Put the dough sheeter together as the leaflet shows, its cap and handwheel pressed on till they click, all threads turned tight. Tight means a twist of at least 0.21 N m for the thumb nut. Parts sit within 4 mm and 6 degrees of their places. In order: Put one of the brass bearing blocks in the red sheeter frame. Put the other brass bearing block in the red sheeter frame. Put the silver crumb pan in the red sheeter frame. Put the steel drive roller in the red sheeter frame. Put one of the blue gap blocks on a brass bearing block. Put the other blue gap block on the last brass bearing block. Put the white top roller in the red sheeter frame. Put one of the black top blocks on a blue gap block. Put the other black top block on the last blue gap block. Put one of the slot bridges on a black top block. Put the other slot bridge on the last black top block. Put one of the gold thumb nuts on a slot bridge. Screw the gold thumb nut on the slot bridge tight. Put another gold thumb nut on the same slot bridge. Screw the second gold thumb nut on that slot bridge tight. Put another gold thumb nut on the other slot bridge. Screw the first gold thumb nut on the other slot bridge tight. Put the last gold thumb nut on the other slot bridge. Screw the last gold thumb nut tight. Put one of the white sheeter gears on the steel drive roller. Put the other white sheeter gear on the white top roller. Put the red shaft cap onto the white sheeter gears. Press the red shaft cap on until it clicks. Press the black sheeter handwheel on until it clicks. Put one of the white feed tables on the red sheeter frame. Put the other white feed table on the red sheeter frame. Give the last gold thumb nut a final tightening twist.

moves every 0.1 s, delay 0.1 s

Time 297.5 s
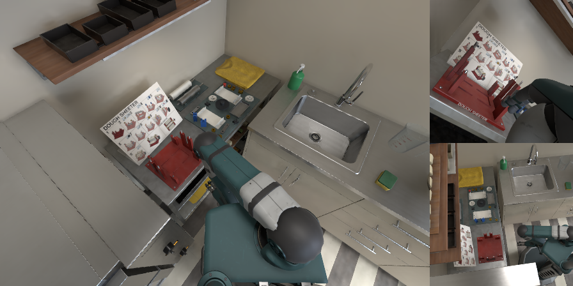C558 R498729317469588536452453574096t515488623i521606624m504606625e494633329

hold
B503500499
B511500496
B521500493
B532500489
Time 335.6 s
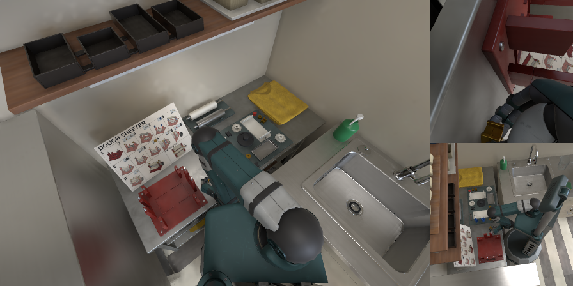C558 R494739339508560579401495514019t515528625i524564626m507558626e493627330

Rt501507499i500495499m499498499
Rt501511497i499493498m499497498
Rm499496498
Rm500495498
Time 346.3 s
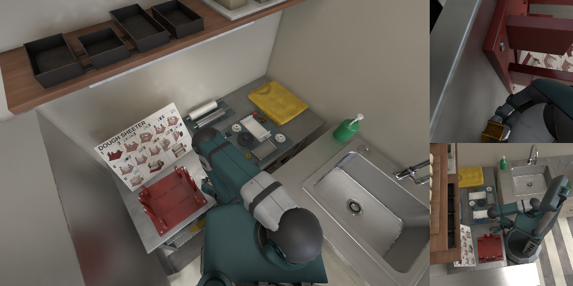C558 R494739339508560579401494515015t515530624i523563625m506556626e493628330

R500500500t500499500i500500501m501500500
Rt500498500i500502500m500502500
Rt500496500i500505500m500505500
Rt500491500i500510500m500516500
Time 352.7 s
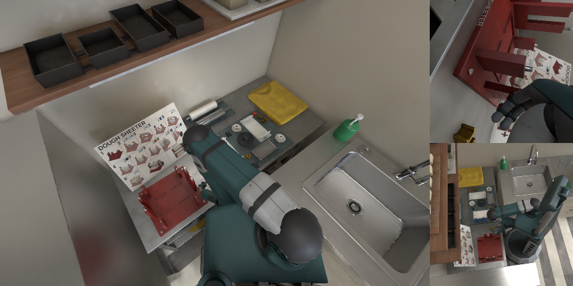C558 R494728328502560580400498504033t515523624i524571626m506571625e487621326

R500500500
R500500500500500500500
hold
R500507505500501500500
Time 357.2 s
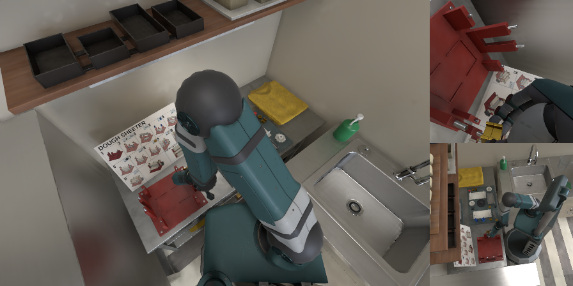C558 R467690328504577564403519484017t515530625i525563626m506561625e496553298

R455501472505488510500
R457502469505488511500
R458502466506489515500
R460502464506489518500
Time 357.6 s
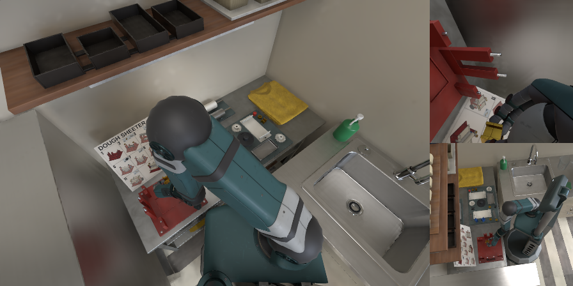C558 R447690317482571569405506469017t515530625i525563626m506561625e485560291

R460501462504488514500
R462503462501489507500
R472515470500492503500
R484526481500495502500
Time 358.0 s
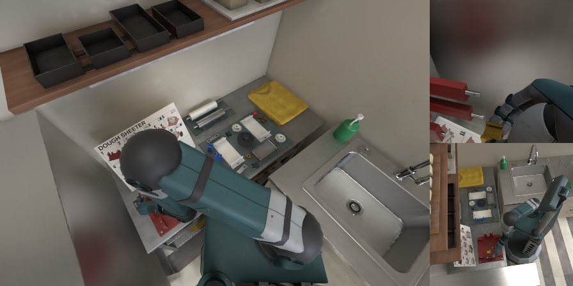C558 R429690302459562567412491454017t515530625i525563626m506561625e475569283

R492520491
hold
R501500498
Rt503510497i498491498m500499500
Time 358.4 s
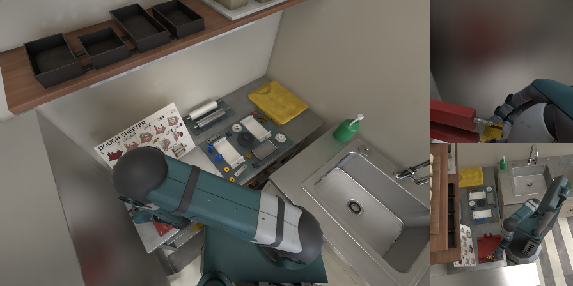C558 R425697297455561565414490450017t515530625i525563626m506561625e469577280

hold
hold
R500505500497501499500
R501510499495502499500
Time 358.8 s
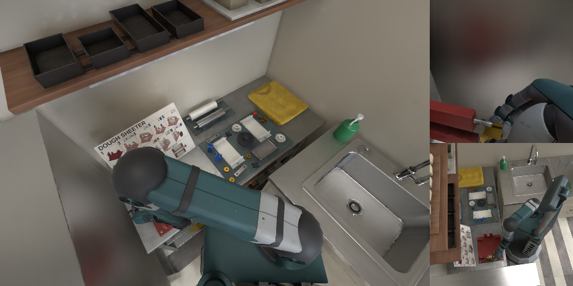C558 R425697297455561565414490450017t516530624i524563626m507562625e469577280

R501510500496502499500
R500509500
R500508500
R501507500
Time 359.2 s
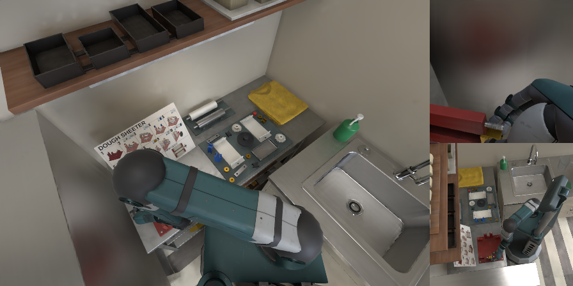C558 R425702297457565563413489452017t516530624i524563626m507562625e468580281

R501504500
hold
R500500500
hold
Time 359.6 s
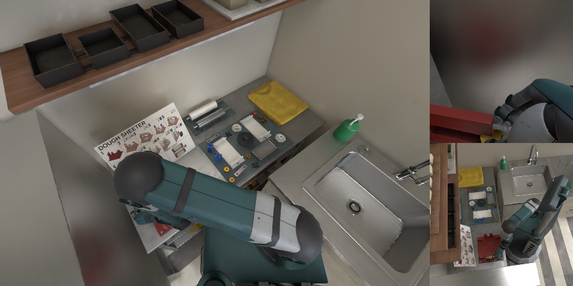C558 R425704297457565563413489452017t516530624i524563626m507562625e467582281

R500501500
R500509500
R500518500
R501523500
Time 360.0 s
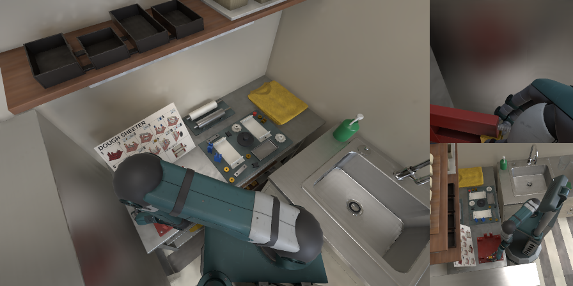C558 R424707297457565563413489452017t516530624i524563626m507562625e466583281

R501524500
R501523500t502508498i498491497
R501523500t502507498i498492497
R501523500m500499500
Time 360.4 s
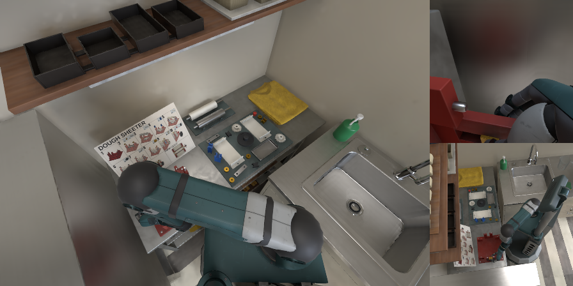C558 R425717297457565563413489452017t516530624i524563626m507562625e463594282

R501522499t502508498
R501516499t502509498i499491498
R501510500m500498499
R500505500t502510498
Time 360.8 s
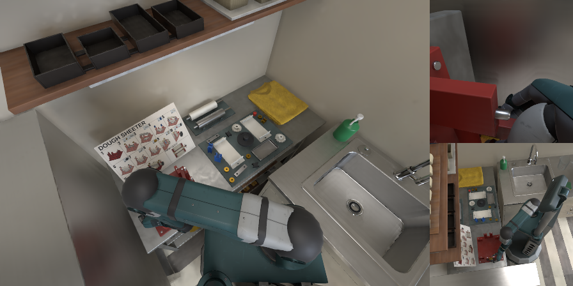C558 R425725297457565563413489452018t516530624i524563626m507562625e461603282

Ri498491497
hold
hold
Rt502505499i499496499m500499500
Rt501500500i501500500m500500501
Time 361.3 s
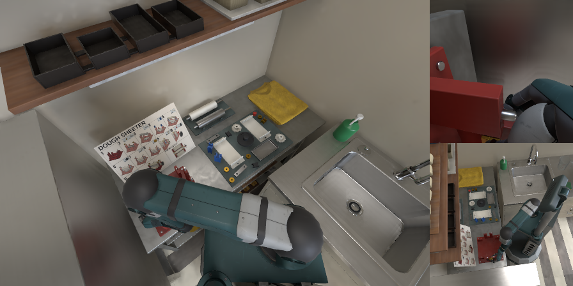C558 R425726297457565563413489452018t515530625i525564626m507562626e461605282

Rt500498500i500502500m500502500
Rt500496500i500504500m500504500
Rt500491499i500510499m500510499
Rt500493500i499508500
Rt500497500i499504500m500505500
hold
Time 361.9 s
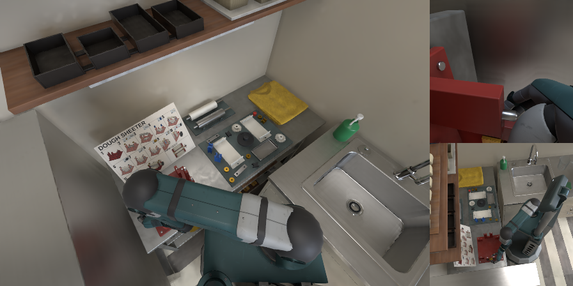C558 R425726297457565563413489452034t515522624i524572626m507570625e461605282

R500497500i500499499
R500492500
R500484500i500499500
R500474500
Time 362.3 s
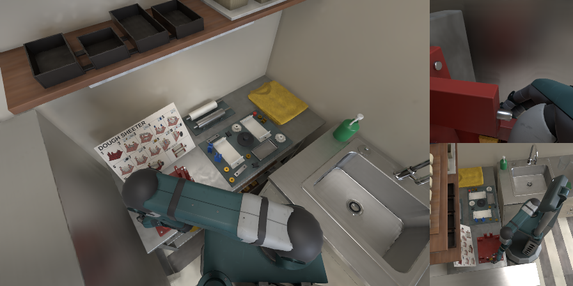C558 R425725297457565563413489452035t515522624i524572625m507572625e461603282

R500467500
R500465500
R500465500
R500466501
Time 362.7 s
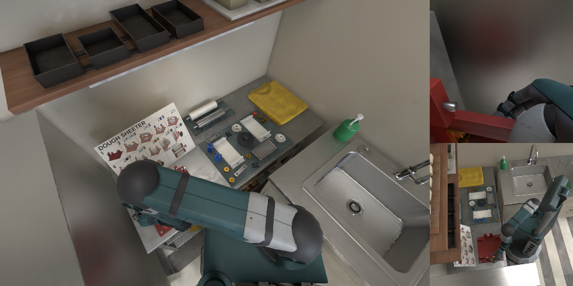C558 R425712296457565563413489452035t515522624i524571626m507572625e464590282

R500466501
R500466501
R500474501
R501488500
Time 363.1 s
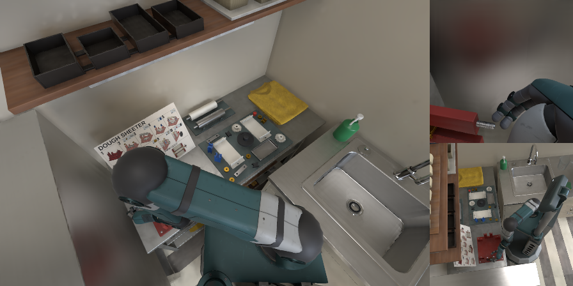C558 R425697296457565563413489452035t515522624i524571626m507572625e470574280

hold
hold
hold
R500500501t500497501i499505501m499496498
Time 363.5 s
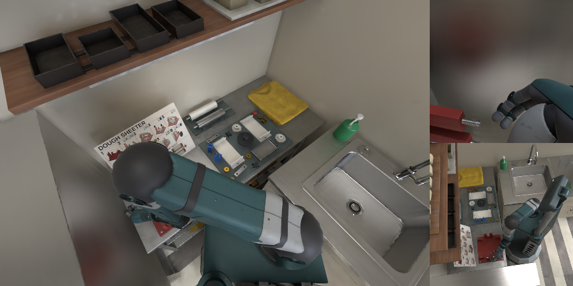C558 R425694296457565563413489452035t515522624i524571626m507572625e472571280

Rt500486502i497517502m498483487
R500500500t500475501i494527500m499474469
Rt501472498i494525497m501478461
Rt501480497i495517496m501491470
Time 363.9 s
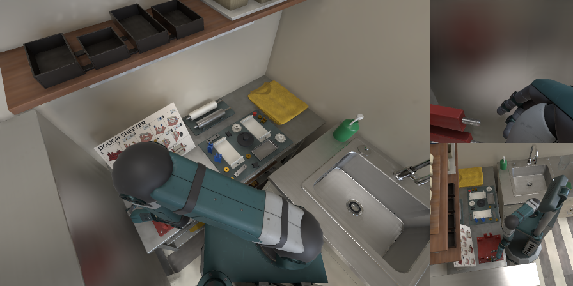C558 R425694297457565563413489452054t514503626i519594627m505548601e472571280

Rm501498481
hold
Rm500500495
R501500504499501500500t500501501i500498501
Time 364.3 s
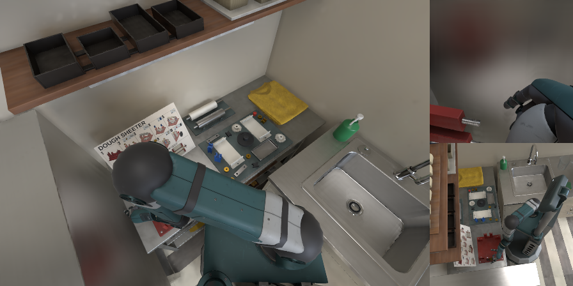C558 R425694297457565563413489452071t515488623i516606624m506543576e472571280

R504503523495508500500
R507506544490516501500t500504501i500496501
R509507555488520502500t500505501i500496501m500500499
R509507557488520502500t500504501i500496501m501500500
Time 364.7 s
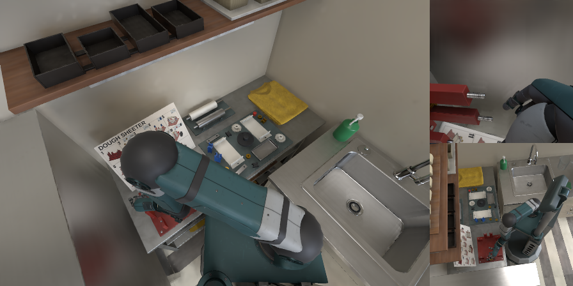C558 R427696309466571562407484468067t515491624i516602625m506544574e473572286

R511506556488520502500t500504501i500494501m500500499
R513506556489520503500i499496500m500500501
R515507556489519504500
R517507556489519504500t500501500i500498500
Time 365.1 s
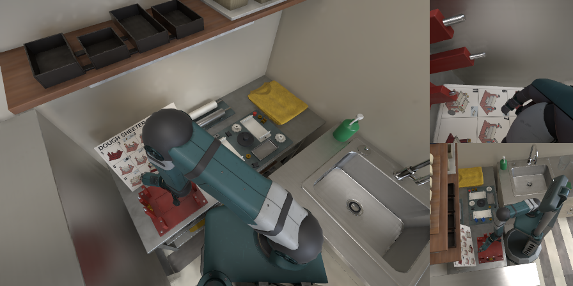C558 R432699333481580556403477500060t516495625i515596626m506544574e479573300

R520506554490519504500
R524506553490519505500t499501499i500497500
R527507552491519505500t500502499
R529507550491519505500t500503500i500496500
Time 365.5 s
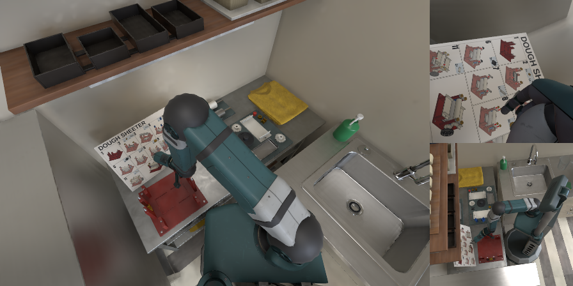C558 R441702355490588547409473532056t515497625i515593626m506544575e486576312

R532506549491519506500t500504500
R533506548492519506500t500505500i500496500
R534506547493518506500
R536506546493518507500t500504500i500496500
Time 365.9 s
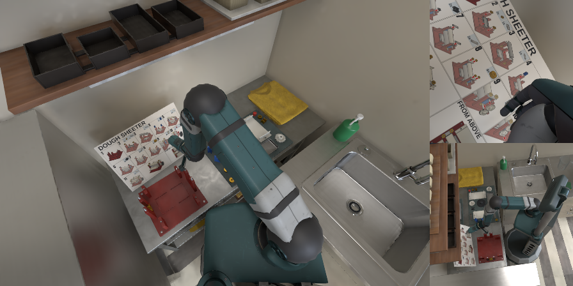C558 R454706376494593537425472559049t515502625i515589625m506544575e495579322

R538506543493518507500t500504500
R541507542493518507500t500502500m500500499
R543506540494518507500t500506500i500494500m500500497
R546506537495518507500t500504500i500496500m500500499
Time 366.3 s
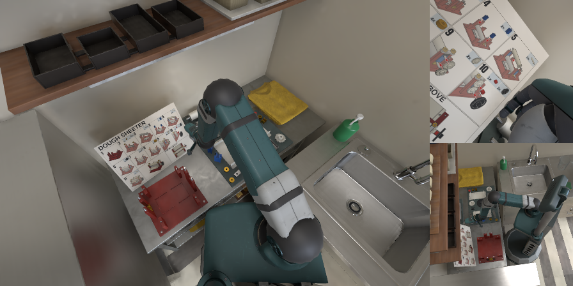C558 R470709394493596528447472580044t515506625i515586626m506544574e505582331

R547507534495518507500m500500501
R549506533495518507500i500498500
R549506531495518507500t500504500i500494500m500500499
R550506531496518507500i500497500m500500501
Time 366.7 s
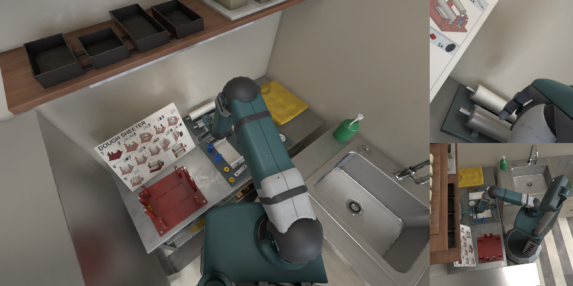C558 R490712408489597522474475593038t515510625i515581626m506544574e516586338

R550506530497517507500t500504500
R551507527497517508500t500502500i500497500m500500501
R553506525497518508500t500505499i500492499m500500497
R555506522497517508500t500501500i500499500m500500499
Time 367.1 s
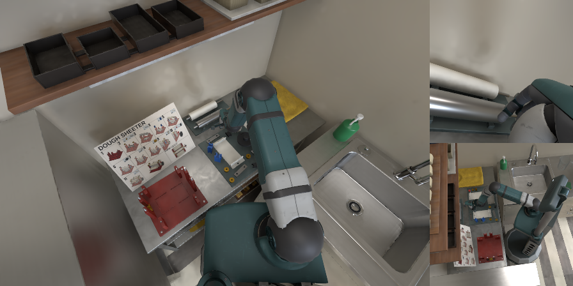C558 R511715421482596520502480598031t515514625i515577626m506544575e528591343

R556506519497517507500t500502500
R556507516497517507500
R556506513498517508500t500501500m500500501
R558506511499517508500
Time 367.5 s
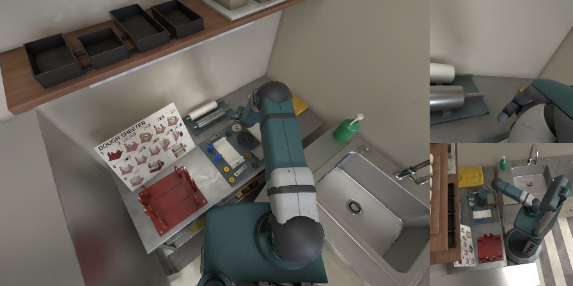C558 R534717429476595521529486595029t515517624i515577626m506544574e540596345

R558506510499516507500
R558506509499516507500
R557506509499517507500
R558506509499517508500
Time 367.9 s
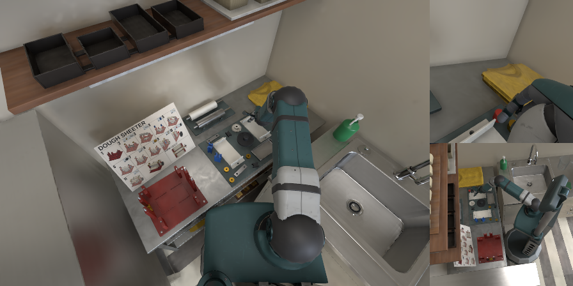C558 R558720433471592526553493584029t515517624i515577626m506544574e553601346

R557506508500516507500
R554506508500515506500
R534503504500509504500i500499500
R513501501
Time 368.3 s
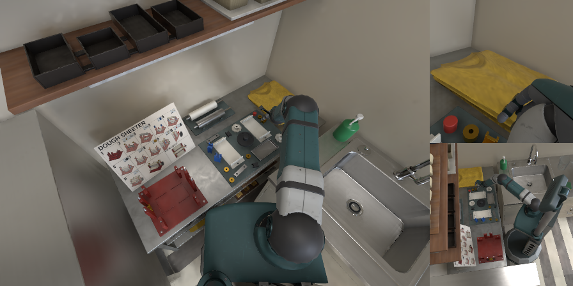C558 R580723437468589532571500570029t515517624i515577626m506544574e564608345

hold
hold
R499512501
R497523503500499500500
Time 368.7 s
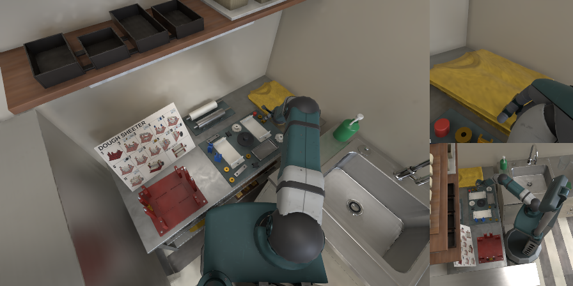C558 R581723438468589533572500569028t515517624i515576626m506544574e565609344

R495525504
R496521504
R498515502
R499510501
